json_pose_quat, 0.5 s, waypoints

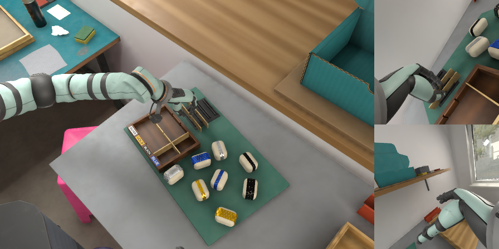R 451 -254 400, 69 56 -45, 67 -73 12, 81, tips 13 -10 103, 18 89 104, 3 90 105. L 616 215 60, 7 1 -100, -100 4 -7, 10, tips 13 -28 104, 18 -50 105, 4 -50 105. Base. Camera 406 -331 863, 20 52 -83, 90 -43 -6
{"right": {"position": [0.451, -0.254, 0.400], "rotation": [0.140, -0.782, -0.338, -0.505], "gripper": 0.081, "thumb": [0.013, -0.010, 0.103], "index": [0.018, 0.089, 0.104], "middle": [0.003, 0.090, 0.105]}, "left": {"position": [0.616, 0.215, 0.060], "rotation": [0.029, -0.693, 0.720, -0.019], "gripper": 0.010, "thumb": [0.013, -0.028, 0.104], "index": [0.018, -0.050, 0.105], "middle": [0.004, -0.050, 0.105]}, "base": [0.000, 0.000, 0.000]}

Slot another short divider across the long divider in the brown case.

{"right": {"position": [0.452, -0.254, 0.400]}, "left": {"position": [0.627, 0.223, 0.052], "rotation": [0.034, -0.744, 0.667, -0.028], "index": [0.018, -0.051, 0.105]}}
